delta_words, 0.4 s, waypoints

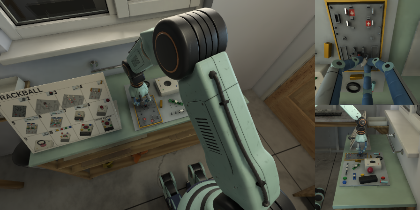R -92 648 438, 1 100 -1, -97 1 23, 7, tips 0 -21 147, 7 3 147, -6 3 147. Base. Head -17 57. Camera 698, 0 84 54, 100 0 0

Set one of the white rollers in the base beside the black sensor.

R down 2 near 1 ccw 1 close 7t500504498i495497497m505497497 B500500500
